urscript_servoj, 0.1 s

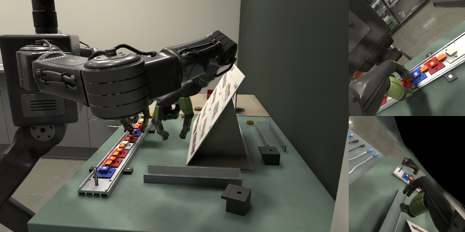R joints 89 64 -81 104 125 -114 -110, 332 -302 140, 2 -1 -100, -94 34 -2, 26, tips 15 26 124, 24 67 126, 6 67 125, -10 40 66, -21 39 59. L joints 81 12 -90 102 117 -102 -105, 273 22 51, -1 1 -100, 94 -34 -1, 25, tips 15 -27 124, 24 -67 125, 6 -66 125, -10 -40 66, -22 -39 60. Torso joints 378. Base. Camera 188 -927 368, 22 94 -28, 97 -23 0
servoj([1.5492, 1.1090, -1.4077, 1.8218, 2.1835, -1.9843, -1.9158]) # right
rq_move(186) # right
set_thumb([0.015, 0.026, 0.124]) # right
set_index([0.024, 0.067, 0.126]) # right
set_middle([0.006, 0.067, 0.125]) # right
set_ring([-0.010, 0.040, 0.066]) # right
set_little([-0.021, 0.039, 0.059]) # right
servoj([1.4104, 0.2047, -1.5649, 1.7877, 2.0383, -1.7852, -1.8354]) # left
rq_move(188) # left
set_thumb([0.015, -0.027, 0.124]) # left
set_index([0.024, -0.067, 0.125]) # left
set_middle([0.006, -0.066, 0.125]) # left
set_ring([-0.010, -0.040, 0.066]) # left
set_little([-0.022, -0.039, 0.060]) # left
set_torso([0.378])
set_base([0.000, 0.000, 0.0000])

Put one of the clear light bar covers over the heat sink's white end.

servoj([1.5525, 1.1096, -1.4048, 1.8130, 2.1905, -1.9818, -1.9009]) # right
rq_move(142) # right
set_thumb([0.015, 0.014, 0.124]) # right
set_index([0.024, 0.079, 0.126]) # right
set_middle([0.006, 0.079, 0.125]) # right
set_ring([-0.010, 0.040, 0.065]) # right
servoj([1.4066, 0.2089, -1.5681, 1.7915, 2.0201, -1.7744, -1.8389]) # left
rq_move(185) # left
set_thumb([0.015, -0.026, 0.124]) # left
set_index([0.023, -0.068, 0.126]) # left
set_middle([0.006, -0.068, 0.125]) # left
set_little([-0.021, -0.039, 0.060]) # left
set_base([0.000, 0.000, -0.0001])
